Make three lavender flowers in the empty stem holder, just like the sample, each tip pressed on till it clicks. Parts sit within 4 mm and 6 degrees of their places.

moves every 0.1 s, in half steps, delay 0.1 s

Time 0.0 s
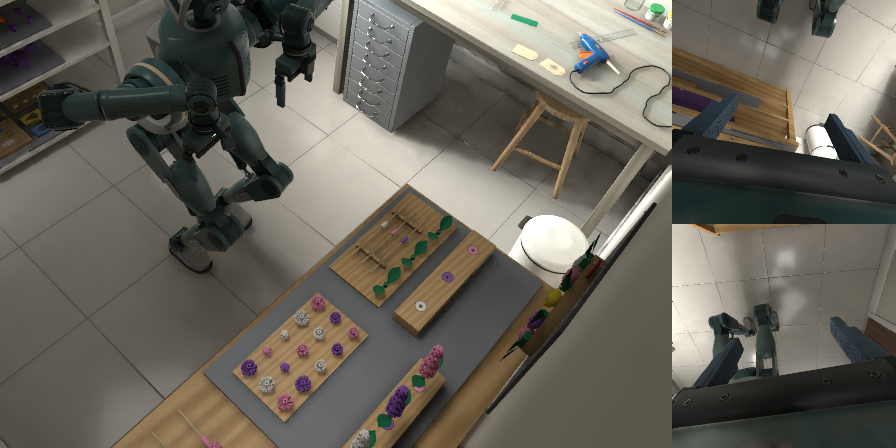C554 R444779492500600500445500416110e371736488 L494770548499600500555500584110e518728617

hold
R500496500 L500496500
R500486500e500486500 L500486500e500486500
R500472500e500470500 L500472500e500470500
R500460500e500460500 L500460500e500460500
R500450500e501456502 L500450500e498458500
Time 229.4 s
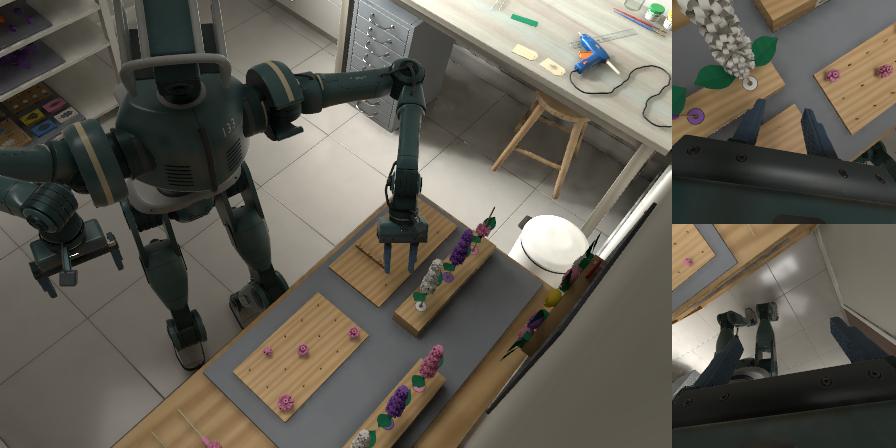C554 R404745391500600500414500448110e336704420 L555804433503585447400500495046e562746535

L430520418e517500401
L430520418
L430520418
L431520416
L433518417e486510395
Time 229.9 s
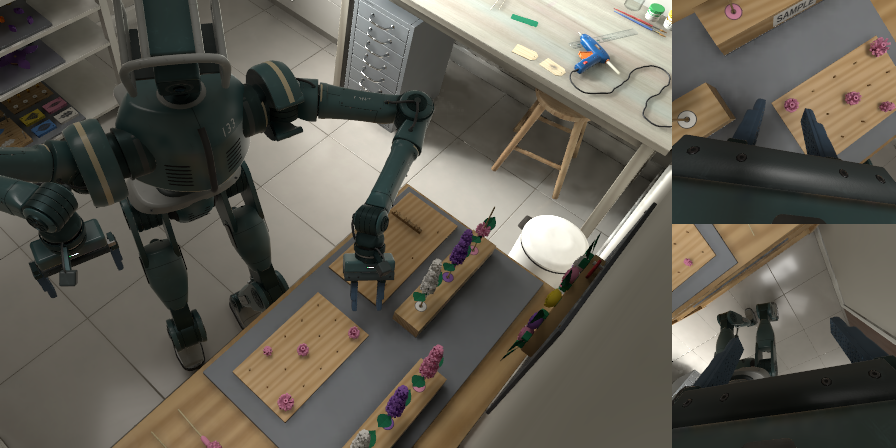C554 R404745391500600500414500448110e336704420 L536810410503585447400500495046e563748506

L432518419e478508399
L430518418e469510397
L430518418e463512404
L430520420
L430518420
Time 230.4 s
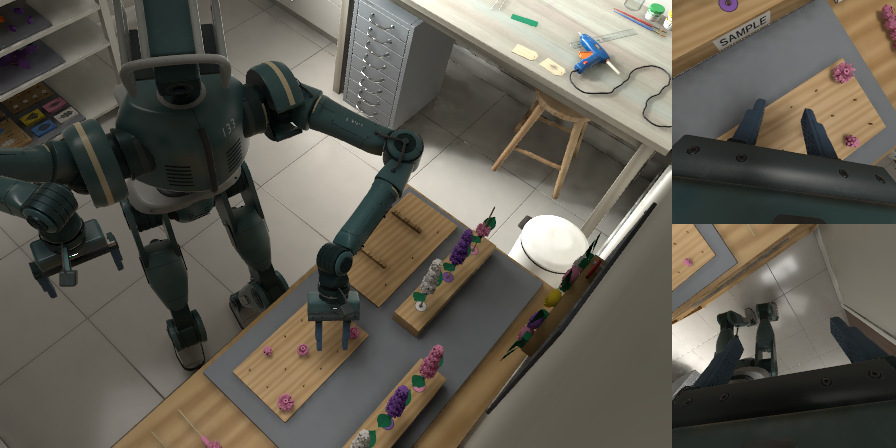C554 R404745391500600500414500448110e336704420 L517816388503585447400500495046e553751478

L432518421
L433518421500500502500
L442516429
L451512442e444510446
L467508461e459504465
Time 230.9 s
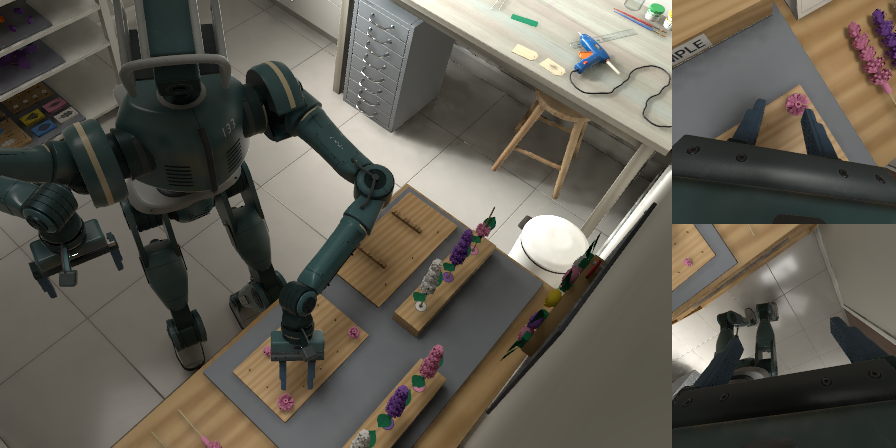C554 R404745391500600500414500448110e336704420 L500820368503585447400500495046e537756459

L481506479e478502482
L492504490
hold
hold
hold
L501510502
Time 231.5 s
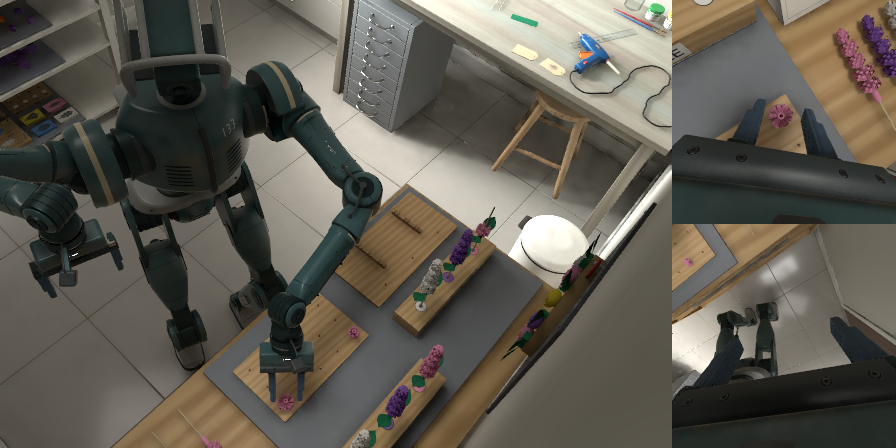C554 R404745391500600500414500448110e336704420 L498821365503585447400500495046e533756456

L501524502
L500542502
L500550502
L500544502
L500530500
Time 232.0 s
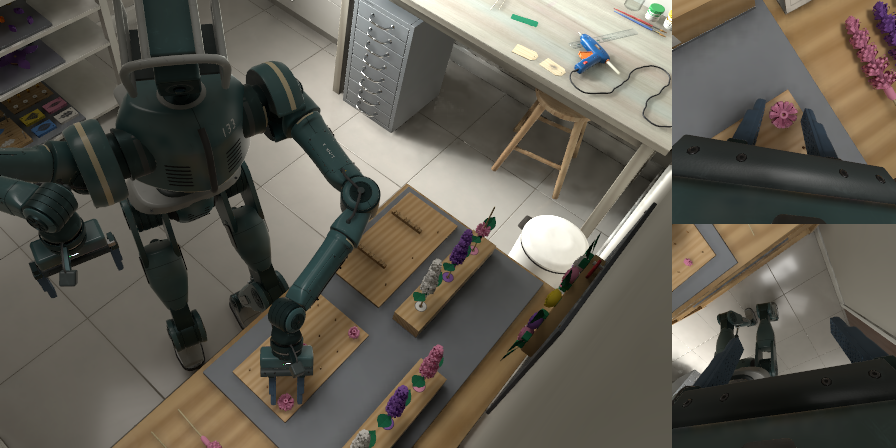C554 R404745391500600500414500448110e336704420 L498829366503585447400500495046e532761456

L498514500
hold
hold
L502500500500500500485
hold
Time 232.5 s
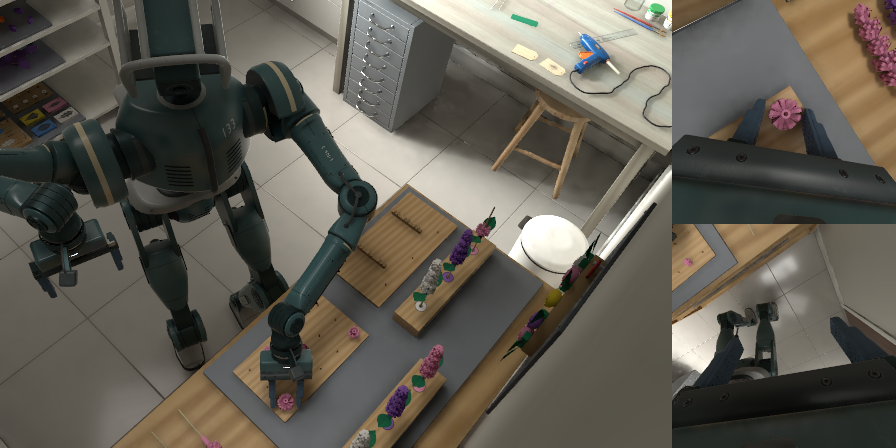C554 R404745391500600500414500448110e336704420 L498833366503585447400500495046e531763456

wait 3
L500500500500500500497
hold
hold
L500490500
L500476500
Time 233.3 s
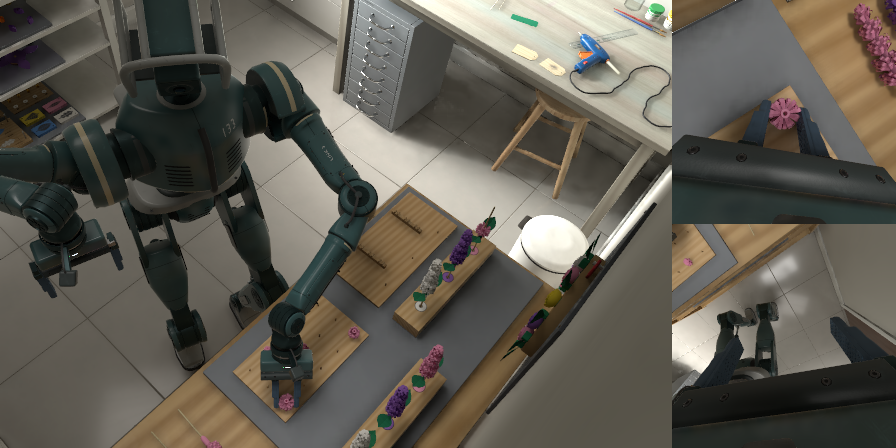C554 R404745391500600500414500448110e336704420 L498833366503585447400500495033e531763456

L503454503
L509440513
L527442532
L545454551
L560460565e565464562
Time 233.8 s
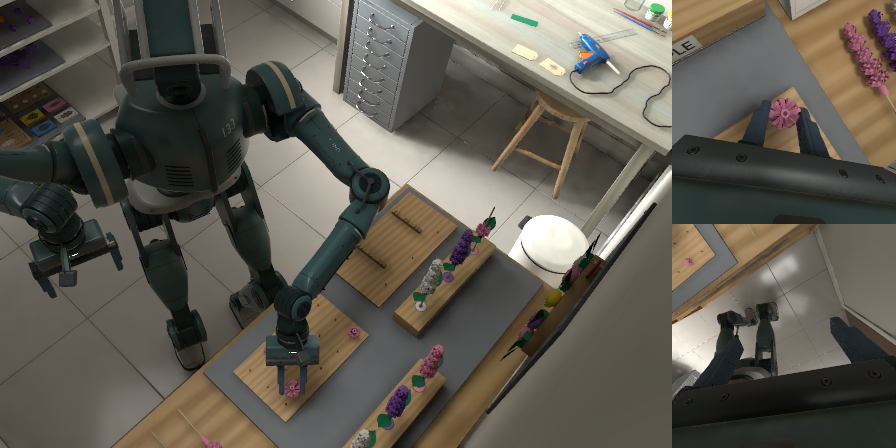C554 R404745391500600500414500448110e336704420 L503819372503585447400500495033e541755462

L566464573
L567468577
L568470579
L569468577
L569468577
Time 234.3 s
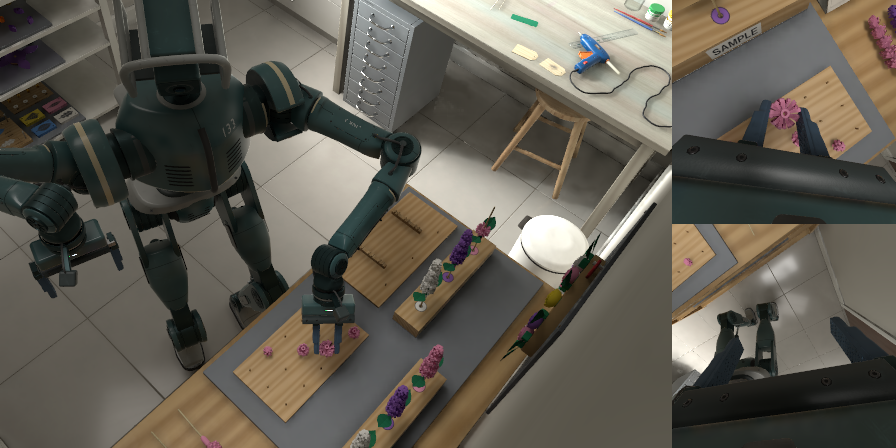C554 R404745391500600500414500448110e336704420 L522809393503585447400500495033e557748485

Re500500498 L568470579500500498500e533478597
L568470579e525478597
L568468579e519482604
L568468579
L569468577
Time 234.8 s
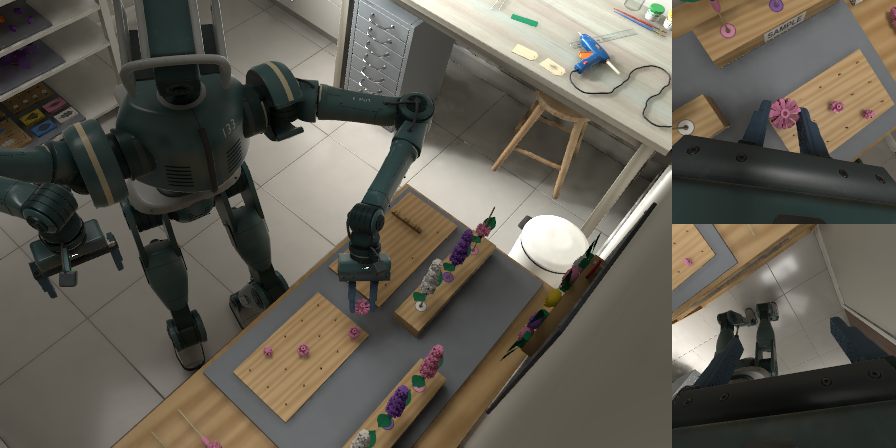C554 R404745391500600500414500448110e336704420 L540800415503584446400500495033e564744513

L569468577
L568468579
L568468579
L568468579
L568468579
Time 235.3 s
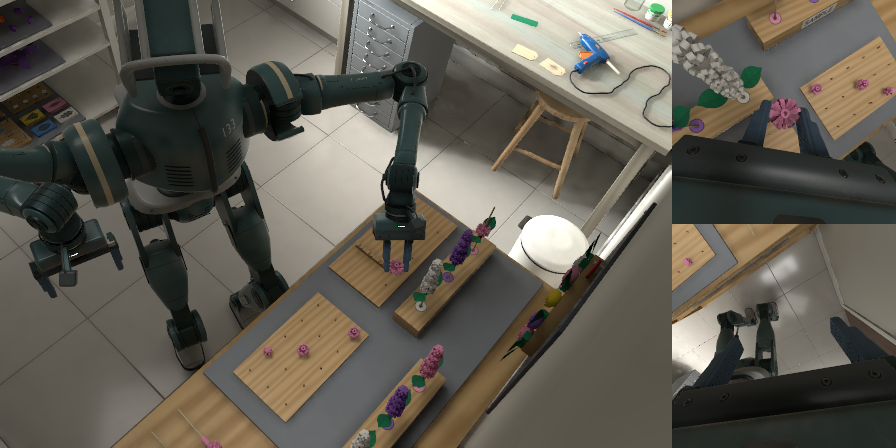C554 R404745391500600500414500448110e336704420 L557792434503584446400500495033e562744535

L568468579
L567468579
L567468579
L567468579
L567468579
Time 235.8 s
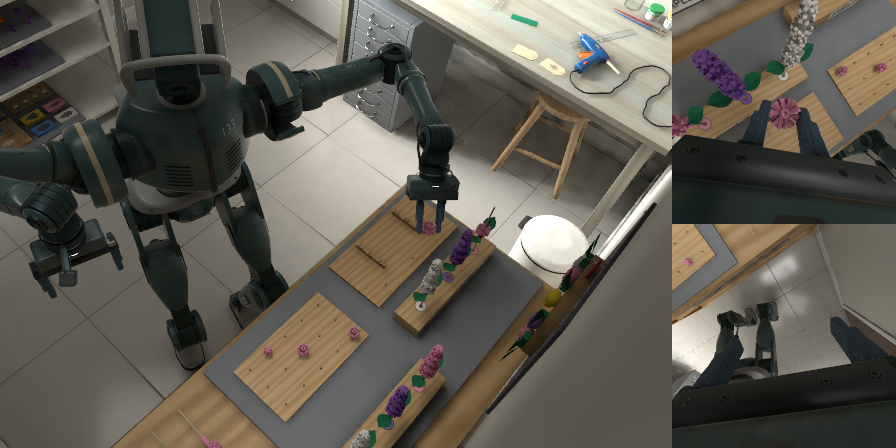C554 R404745391500600500414500448110e336704420 L578782458503584446400500494033e553747557

L569468577
L572468572
L575470562
L573474547
L565480529
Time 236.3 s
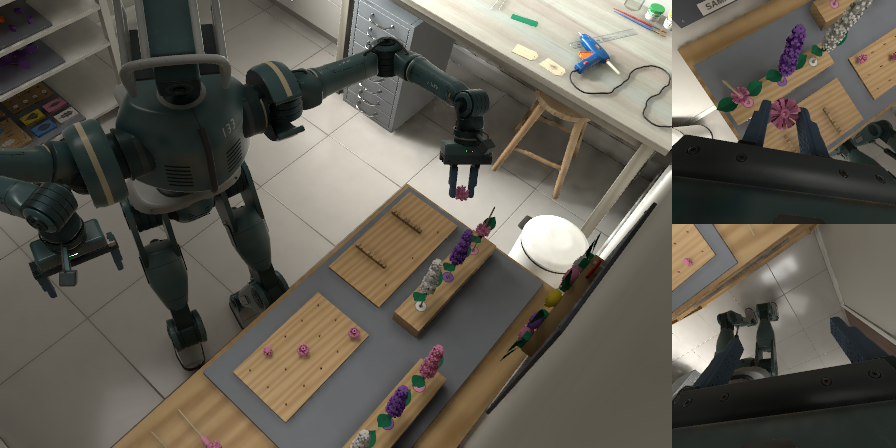C554 R404745391500600500414500448110e336704420 L598773475503584446400500494033e551747561

L548488514502500500500
L530494505
L514496502500500500500
hold
L500500500
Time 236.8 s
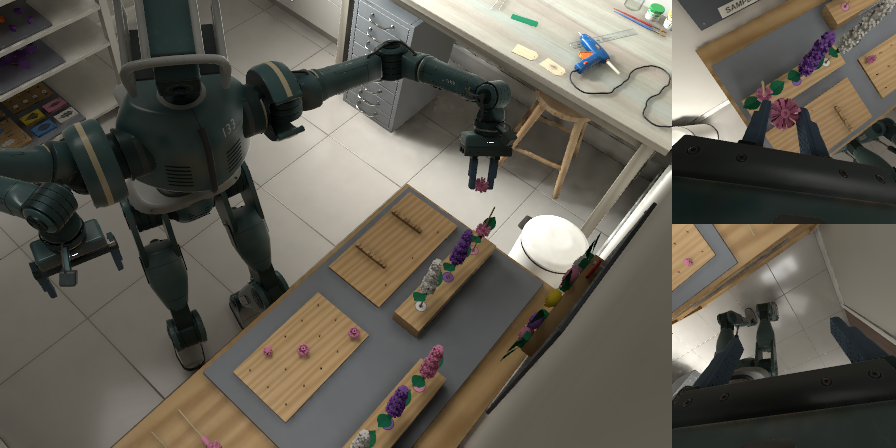C554 R404745391500600500414500448110e336704420 L605771477503584446400500495033e553746557

hold
hold
L508502494
L516502486
L525502473
L534502465
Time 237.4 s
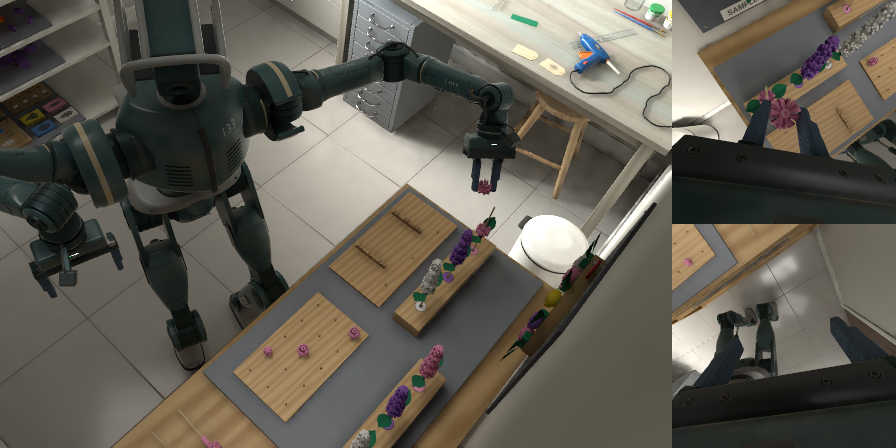C554 R404745391500600500414500448110e336704420 L609772474503584446400500495033e555745553

L534504465
L528506470
L517512484
L508522494
L502532500
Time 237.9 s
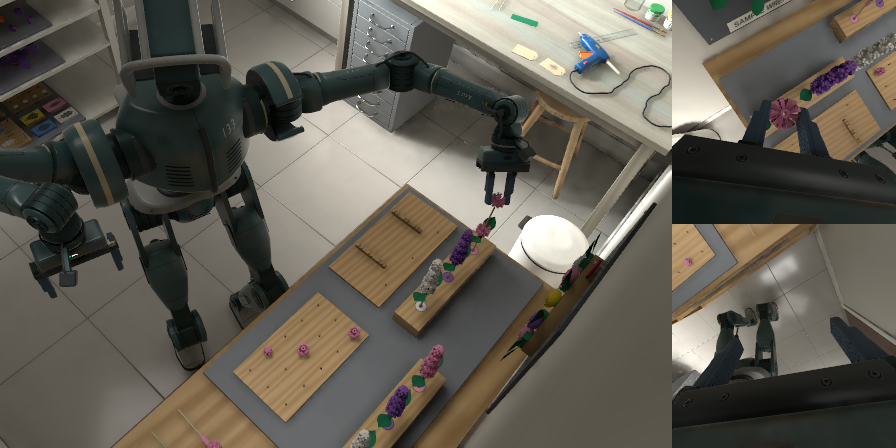C554 R404745391500600500414500448110e336704420 L615775468503584446400500495033e559745545

L501542502
L500556502
L500570500
L500572500
L500560500
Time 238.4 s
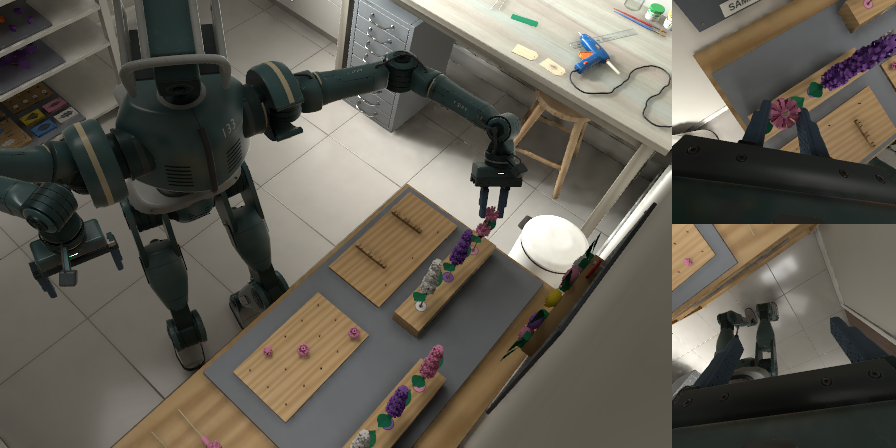C554 R404745391500600500414500448110e336704420 L615791468503584446400500495033e558747548

L500542502
L500526502
L500512500
L500504500500500500513
hold
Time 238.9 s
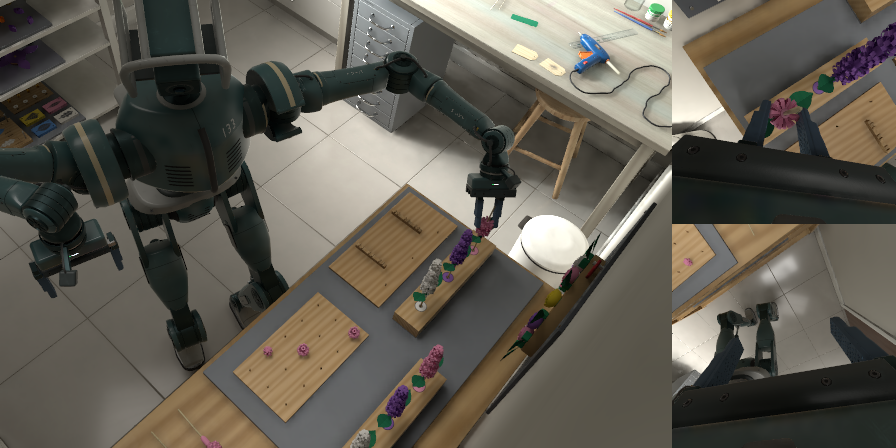C554 R404745391500600500414500448110e336704420 L615797469503584446400500495037e558747548

hold
hold
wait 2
L501490504
L499480512
L498464522
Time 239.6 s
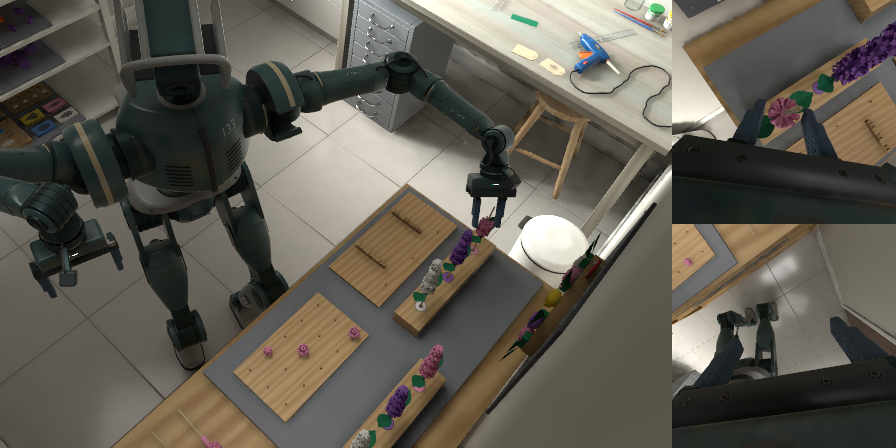C554 R404745391500600500414500448110e336704420 L615796469503584446400500494046e557747549

L495454530500500500490
L480458530
L461470525
L437488519
L418500512
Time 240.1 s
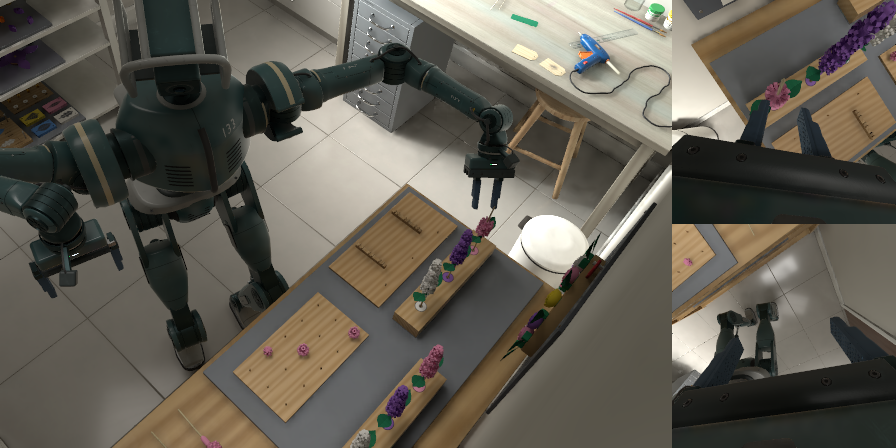C554 R404745391500600500414500448110e336704420 L609786476503584446400501494036e552746559

L413512492500500500500e471506542
L415522468e484506523
L423530445e502502499
L433534431
L439538424
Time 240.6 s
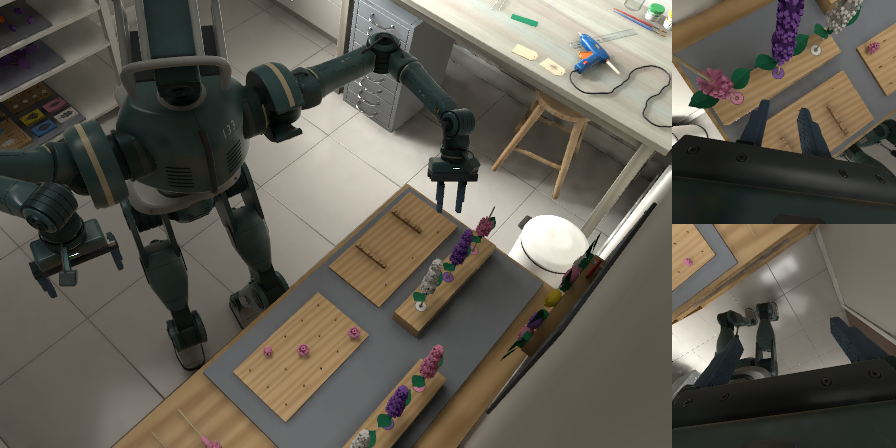C554 R404745391500600500414500448110e336704420 L588790471504584446400501494036e548747564

L439538423
L437536422
L437536424
L439536424e534504439
L437536424e532504430
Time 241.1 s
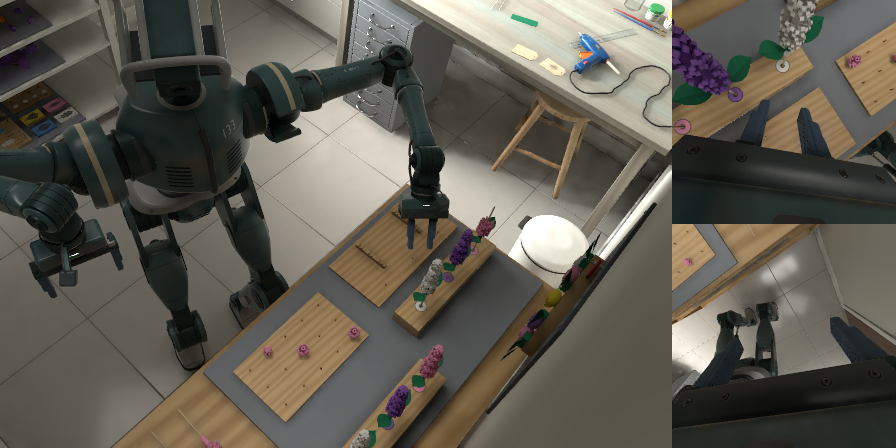C554 R404745391500600500414500448110e336704420 L569802448503584447400500495036e557748549

L437536424500500500500e530506423
L437536424
L437534424
L437536424
L439536424
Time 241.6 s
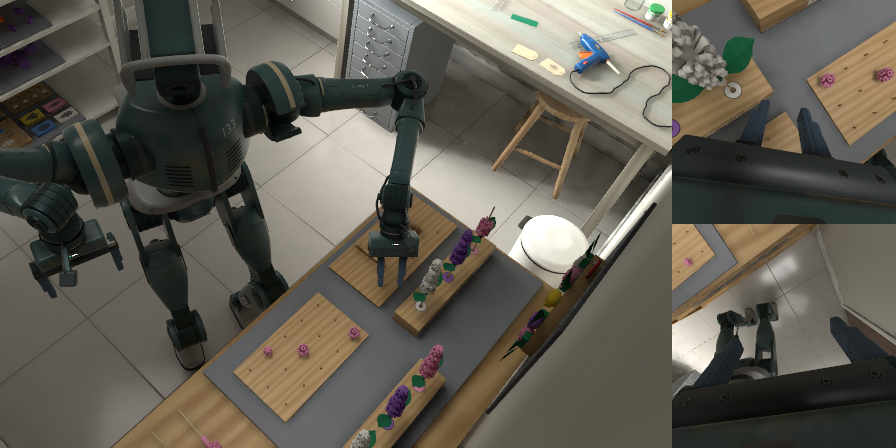C554 R404745391500600500414500448110e336704420 L551812428503585447400500495036e563752526

L440536427
L446530437e498516419
L458524448
L472516466
L483510479
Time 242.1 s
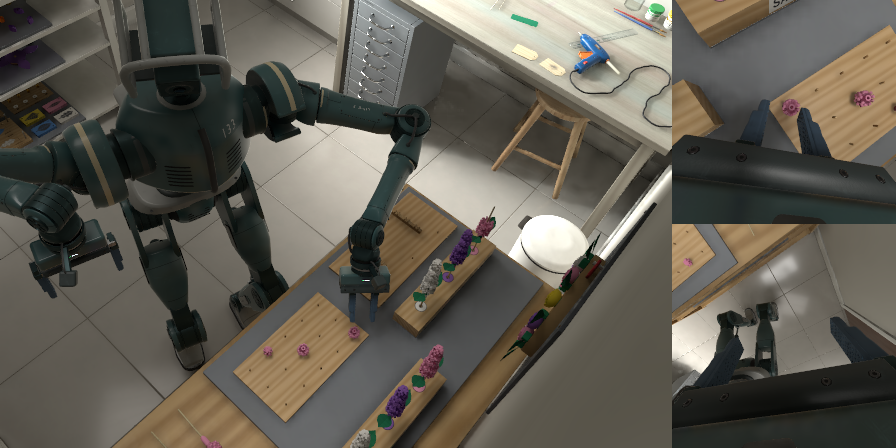C554 R404745391500600500414500448110e336704420 L537820411503585447400500495036e563757506

L492504490
hold
hold
hold
L500510502
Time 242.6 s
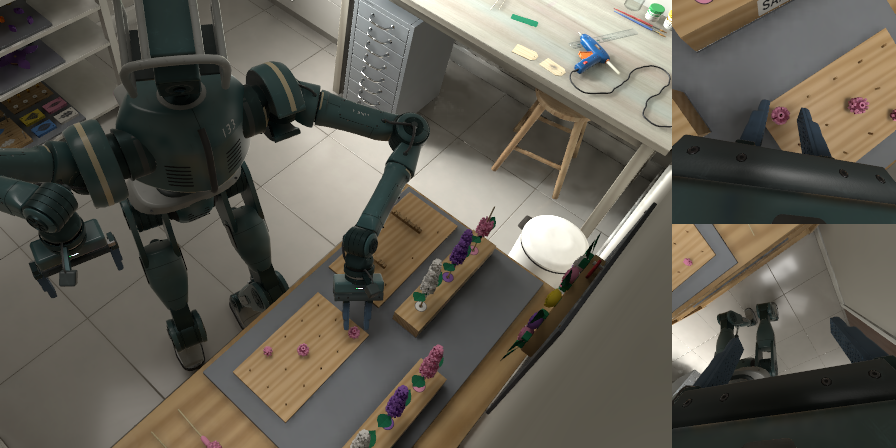C554 R404745391500600500414500448110e336704420 L535821409503585447400500495036e562757504

L500524502e498502500
L500540502
L500548500
L501544502
L500528500
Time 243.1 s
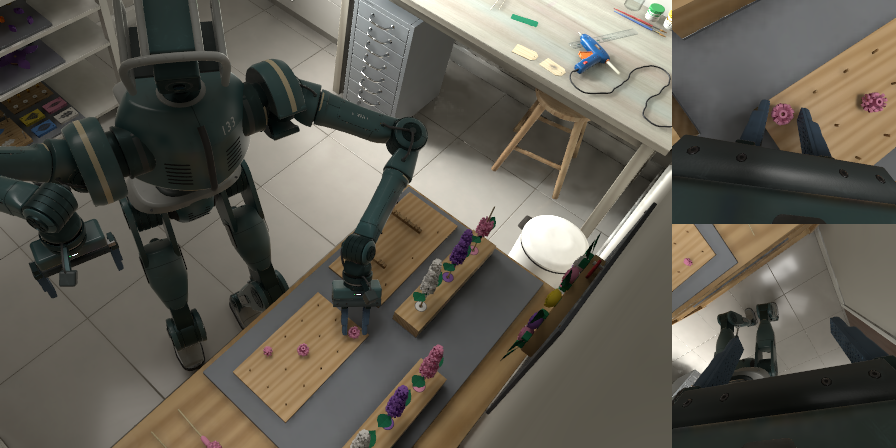C554 R404745391500600500414500448110e336703419 L535831409502585447400500495036e561761503

L500516500
hold
hold
L500498500500502502486
hold
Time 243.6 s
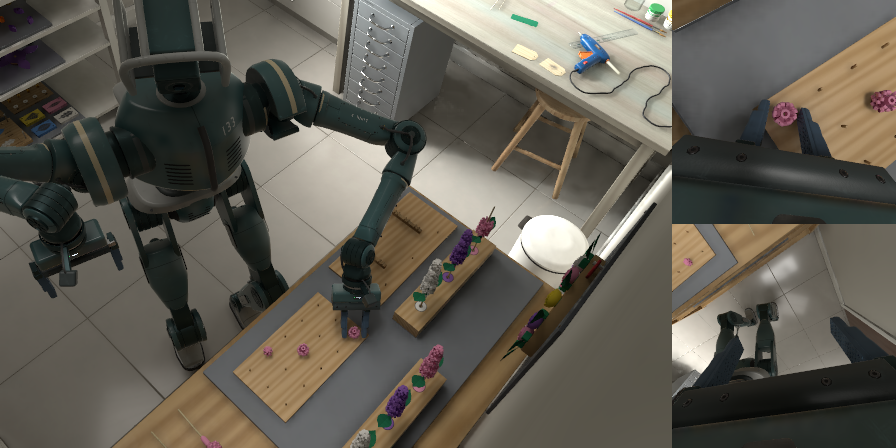C554 R404745391500600500414500448110e336703419 L535833409502585447400499496033e561762503

L500500500500500500500
hold
L500500500500500500496
hold
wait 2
L500490500
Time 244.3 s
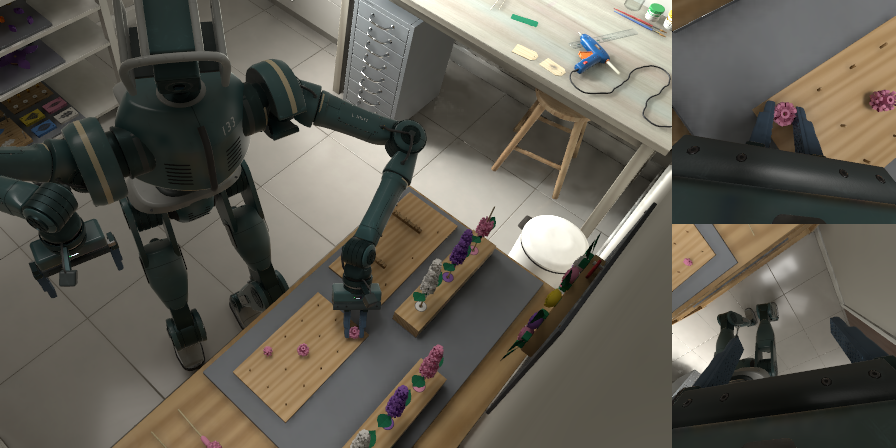C554 R404745391500600500414500448110e336703420 L535833409502585447400499496024e561762503

L500478500
L503458503
L508442510
L522436526
L538440545
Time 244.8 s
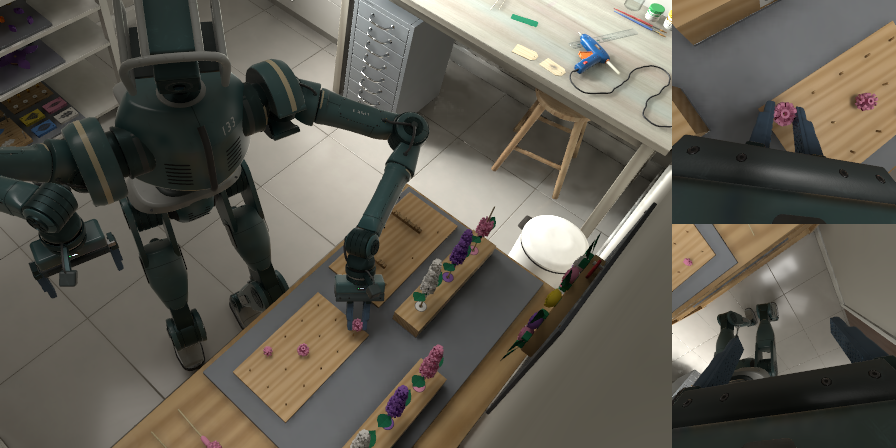C554 R404745391500600500414500448110e336703420 L538821412502585447400499495024e563756508

L551446558e507464576
L559450567e501466583
L561452569e495476585
L560454571e489480584
L560454571
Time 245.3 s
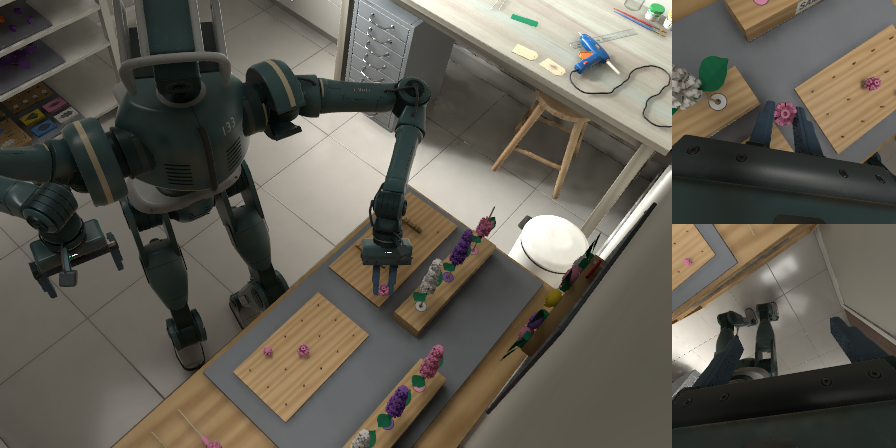C554 R404745391500600500414500448110e336703420 L553807430502584446400499495024e563748532

L563452570
L561452569
L560454571
L560452571
L561452569500500498500
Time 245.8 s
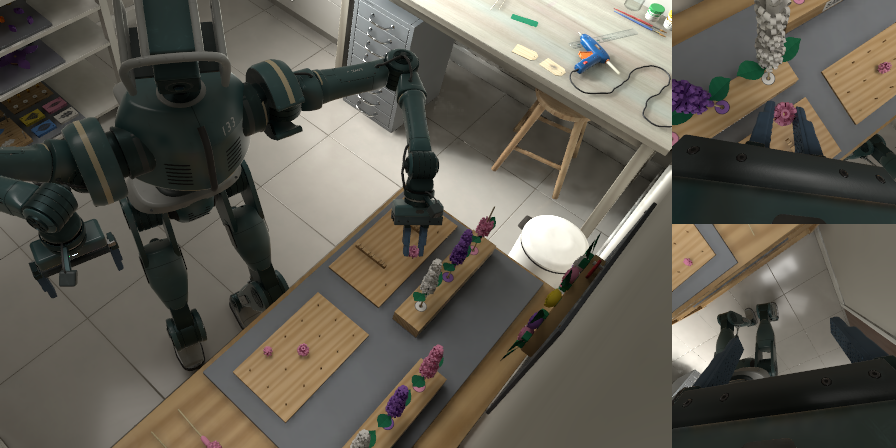C554 R404745391500600500414500448110e336703420 L570793449502584446400499495024e556746551

L561454569
L561452569
L561452569
L561454567
L567456562
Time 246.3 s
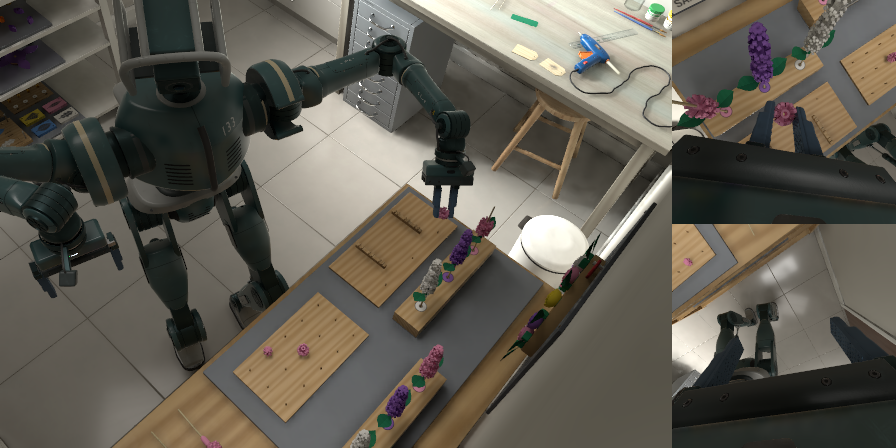C554 R404745391500600500414500448110e336703420 L587780467503584446400500495024e550745561

L571458555
L569468538
L560478524500500500500
L544488513
L528494505
